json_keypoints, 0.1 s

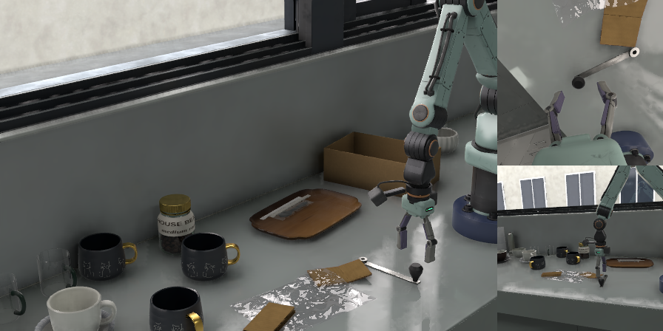R 306 74 68, 0 0 -100, 0 -100 0, 58. Camera 1290 1015 731, -52 -78 -35, -83 56 -3
{"arm": {"points": [306.3, 74.4, 188.2, 306.4, 113.4, 68.2, 306.4, 35.4, 68.2]}}

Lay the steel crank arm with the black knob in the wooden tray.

{"arm": {"points": [306.5, 75.9, 172.1, 306.5, 114.9, 52.1, 306.5, 36.9, 52.1]}}
